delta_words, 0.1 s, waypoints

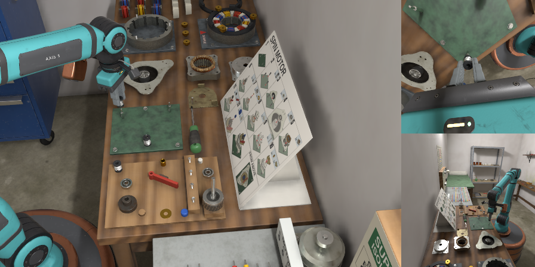R -258 909 1011, 0 100 0, -39 0 -92, 20. Camera 1801, -1 73 69, 100 1 0

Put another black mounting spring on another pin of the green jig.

R left 1 down 8 away 1 tipaway 0 close 6
